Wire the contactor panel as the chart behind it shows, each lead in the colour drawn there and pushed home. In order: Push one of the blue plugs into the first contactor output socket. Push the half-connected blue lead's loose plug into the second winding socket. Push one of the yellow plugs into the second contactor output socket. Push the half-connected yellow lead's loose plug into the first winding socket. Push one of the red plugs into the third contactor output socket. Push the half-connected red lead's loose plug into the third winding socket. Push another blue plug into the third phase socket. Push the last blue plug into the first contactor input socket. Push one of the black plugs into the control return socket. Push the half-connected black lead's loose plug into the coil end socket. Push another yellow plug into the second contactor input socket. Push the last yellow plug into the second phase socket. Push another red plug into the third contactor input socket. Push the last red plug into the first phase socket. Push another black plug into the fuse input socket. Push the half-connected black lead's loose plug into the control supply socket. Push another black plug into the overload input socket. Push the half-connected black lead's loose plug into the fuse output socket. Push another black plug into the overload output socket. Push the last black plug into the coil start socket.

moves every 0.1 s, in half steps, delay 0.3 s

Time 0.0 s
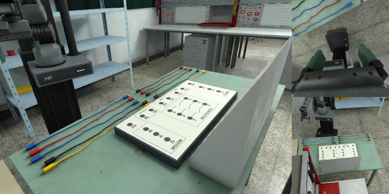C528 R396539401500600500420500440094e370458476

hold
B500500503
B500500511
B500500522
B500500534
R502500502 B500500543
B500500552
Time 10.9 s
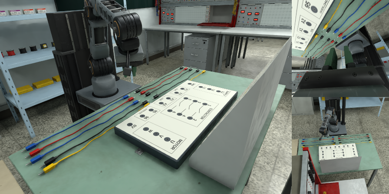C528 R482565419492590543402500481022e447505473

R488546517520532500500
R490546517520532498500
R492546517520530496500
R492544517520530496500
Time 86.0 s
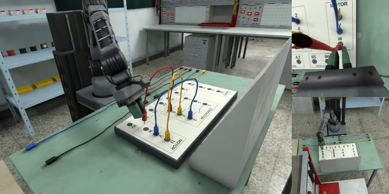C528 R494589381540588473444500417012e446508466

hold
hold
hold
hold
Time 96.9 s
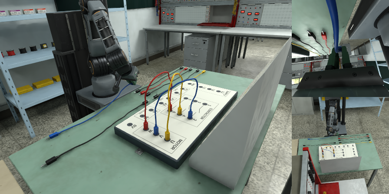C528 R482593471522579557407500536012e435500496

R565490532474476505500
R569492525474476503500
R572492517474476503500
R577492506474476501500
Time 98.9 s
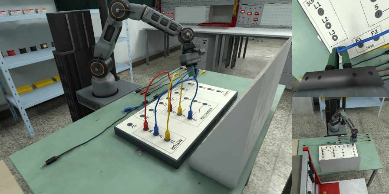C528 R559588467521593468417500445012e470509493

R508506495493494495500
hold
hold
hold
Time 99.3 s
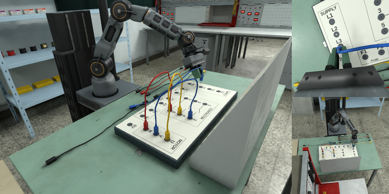C528 R564590464532587462423500436012e472510493

hold
hold
hold
R500510500
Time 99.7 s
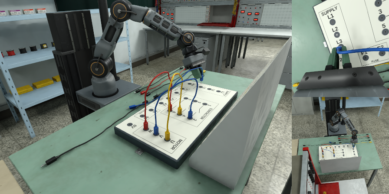C528 R564590464533586462424500435012e472510493

R500520500
R500522500
R500518500
R500514500
R500512500
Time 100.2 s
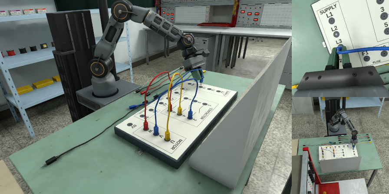C528 R565593464533586462424500435012e473510493

R500508500
hold
hold
R500518500
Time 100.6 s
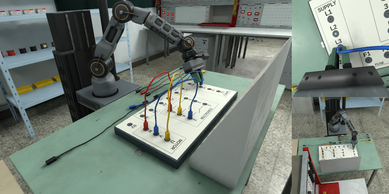C528 R565595464533586461424500435012e474511493

R500532500
R500538500
R500542500
R500538498
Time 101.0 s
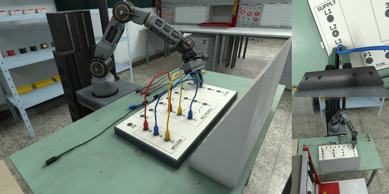C528 R565597464533586461424500435012e474511493

R500536500505500506500
R498520500
R498504500
R498498500
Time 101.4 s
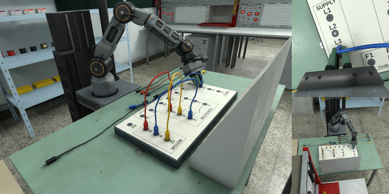C528 R565598464535585460424501435012e476512493

R500494500
hold
hold
R500500500
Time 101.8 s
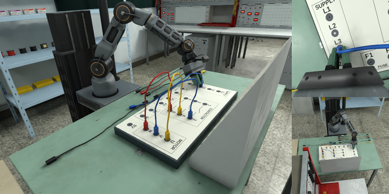C528 R565598464533586461424500435012e475512493

hold
hold
hold
R500500500500500500510
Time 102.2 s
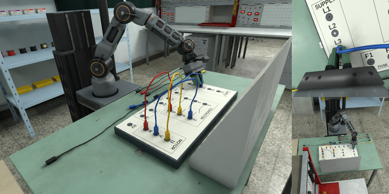C528 R565598464532587462424500435012e475512492

hold
hold
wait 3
R498496502
R495488507
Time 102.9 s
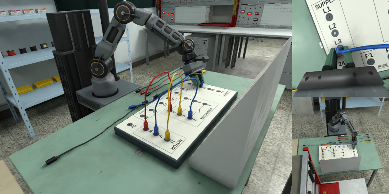C528 R565598464532587462424500435022e476512492

R487482511502498502500
R480478516507494505500
R470478517513488511500
R457480512516484517500
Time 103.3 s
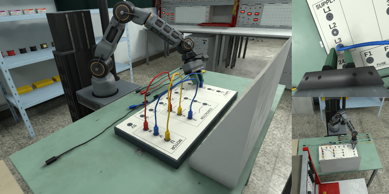C528 R564597465532587462424500435022e475512493

R446484507518482520506
R436488504520480522500
R428492501520478522500
R419494496519476524500
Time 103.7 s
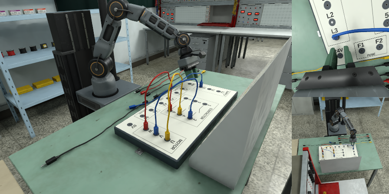C528 R556592468527593474431499428022e468508493

R413494493517478526500
R409496491517478526500
R406498489517478526500
R404500486515478529500
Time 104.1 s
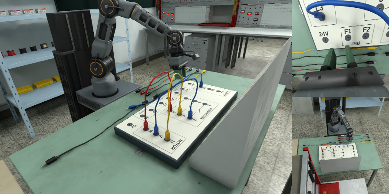C528 R539590468513599491444500417028e459504492

R404500484511478529500
R404502484511478529500
R406502483511478529500
R412502481509476529500
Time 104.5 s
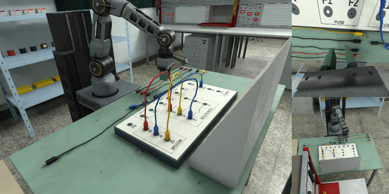C528 R519589466494600503459501409028e451502491

R416502480505476532500
R422502482505478532500
R430502483505478532500
R440502484503478530500
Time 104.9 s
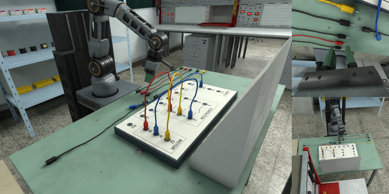C528 R499590462472596508476501403028e446501492

R452504487501480526500
R465504489500484522500
R479502494500488516500
R492502497499494508500
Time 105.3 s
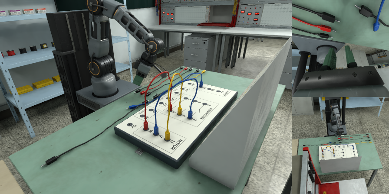C528 R485590459451587505492501400028e446501491

hold
hold
hold
hold
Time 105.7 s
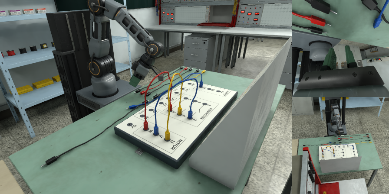C528 R481591458443582501499500400028e448501490

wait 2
R504504483500496504500
R511508465501490506500
R515512450499486508500
R516514442499484510500
R518516436499482510500
R520516436497482510500
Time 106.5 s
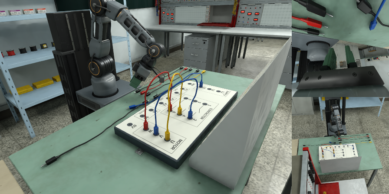C528 R482592454441580499503501400028e451502488

R518516440497482510500
R517516446497482510500
R510514459497486508500
R505510471499490506500
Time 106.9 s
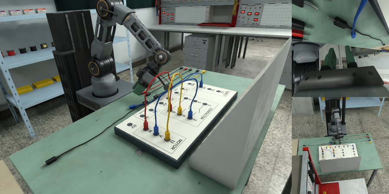C528 R486595440435575490515500401028e460506481

R503506486
R502502496
hold
hold
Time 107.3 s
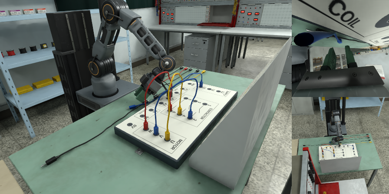C528 R488598431432571482526501403028e466510476

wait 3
R484502498500498500497
R468504497
R464508498500498500500
R468512497
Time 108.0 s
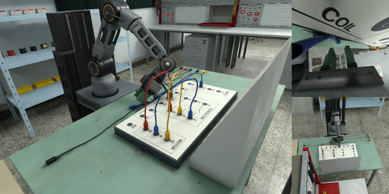C528 R488599430432571482526500403028e467511476

R480518498
R492522501
R500524500
R500520500
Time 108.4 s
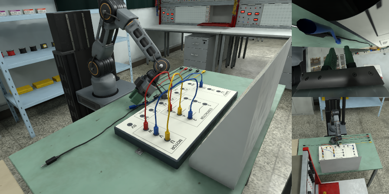C528 R481600430432571481528500404025e463509476

hold
hold
R502500500500500500475
hold
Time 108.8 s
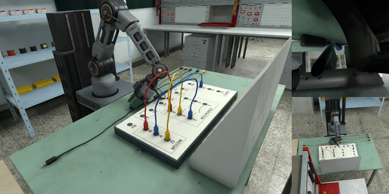C528 R480605429432570481528500404025e465510475

R500500500
hold
hold
hold
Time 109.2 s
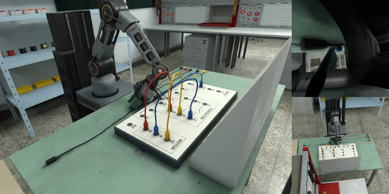C528 R480606429432570481528500404025e465510475

hold
hold
hold
hold
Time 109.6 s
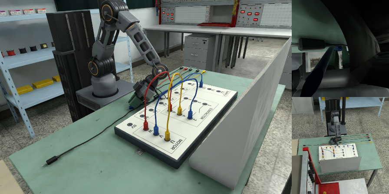C528 R480605430432570481528500404012e465510475

R500488502
R499478510500502500500
R497482532500506500500
R495494551500510500500
R496504543500510500500
R496512524500506500500
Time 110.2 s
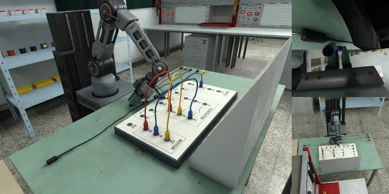C528 R480603431432571482526500404012e464509476

R499514510
R500514502
hold
R500502500500500500516
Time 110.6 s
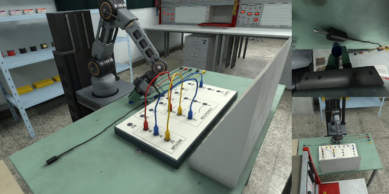C528 R479604439431570485521500402012e463508479

R500500500
hold
hold
hold
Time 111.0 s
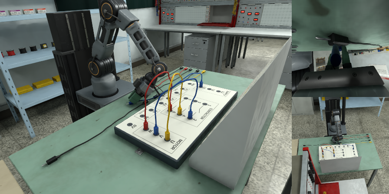C528 R479605439431571485521500402012e464509478

hold
hold
hold
R500484500
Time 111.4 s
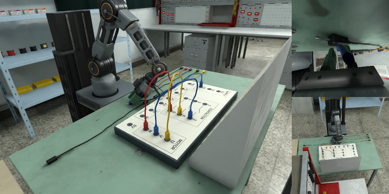C528 R479605439431571485521500402028e464509478

R506470501500500502500
R525472506499500510500
R543482510496500517500
R543490508495500515500
R529494505497502510500
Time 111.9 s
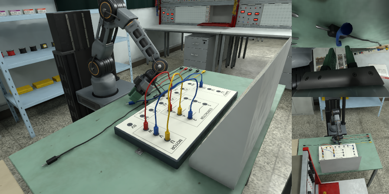C528 R480602439430570485521500402028e463508479

R512498503499502506500
hold
R500500500
hold
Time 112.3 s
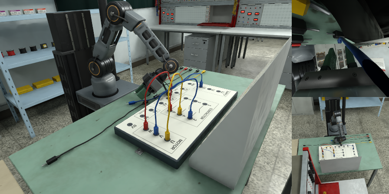C528 R488599441423562484521500402028e470511479

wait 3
R488500497502500498500
R473502495502502496500
R459504492501504494500
R455508490501506494500
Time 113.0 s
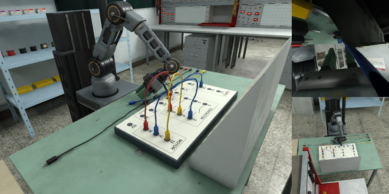C528 R489599441423561484520500402028e471512479

R469516493
R488524497
R498522500
R500516500
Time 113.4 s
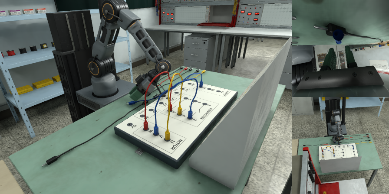C528 R480601439425565487517500401028e465509478

R502508500500500498500
hold
R498500500
R500500500500500500472
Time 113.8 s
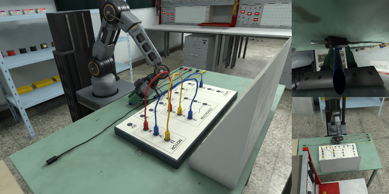C528 R479605439425565487517500401028e467510477

R500500500
hold
hold
hold
hold
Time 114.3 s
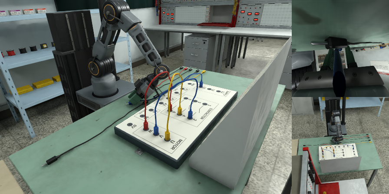C528 R479605439426565487517500401027e467510477

hold
hold
R500492500
R502482500
R506472499501500492500
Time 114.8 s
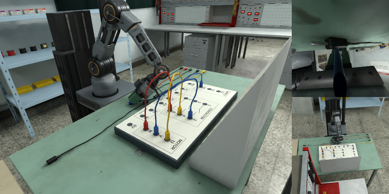C528 R479605439426565487517500401012e467510477

R514468497504500481500
R525468493505502471500
R539470490505502467500
R551472487505502465500
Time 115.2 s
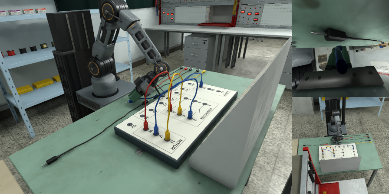C528 R480602439427567487517500401012e464509478

R561474486506502463500
R571476483506502463500
R578480478504502463500
R584484475504502463500
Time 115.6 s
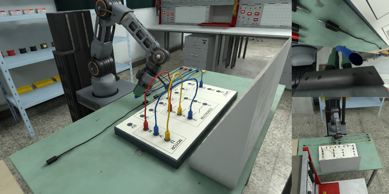C528 R488595437445583491516500401012e457505482

R586486477506502461500
R590488477504502461500
R592490475504502461500
R592494473504502463500
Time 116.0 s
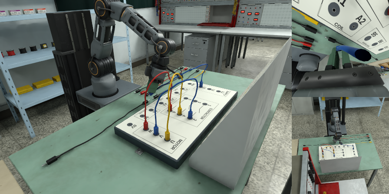C528 R505590433470595496514500401012e458506480

R590498473504502463500
R588500475504502461500
R584502477504502461500
R578502478504502461500
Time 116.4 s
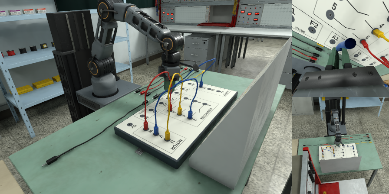C528 R525588427498600500513500401012e462509476

R572504479504502461500
R561506484504502463500
R551508487505502465500
R537508490503502472500
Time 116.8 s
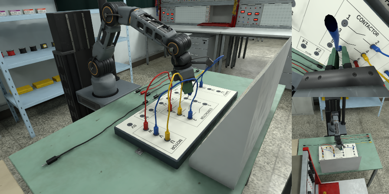C528 R544587422527596503512500401012e467513471

R523508492502502478500
R512506497501502488500
hold
hold
